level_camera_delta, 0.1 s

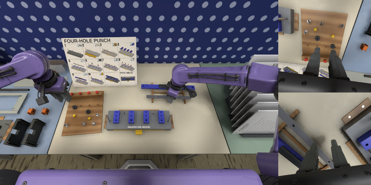R 182 643 374, 0 100 0, -49 -1 -87, 32. L -327 499 290, 0 100 0, -100 0 0, 23. Base. Head 0 57. Camera 717, 0 84 54, 100 0 0

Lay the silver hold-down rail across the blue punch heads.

R521508531500460500500 L500500500500500500500 B500500500
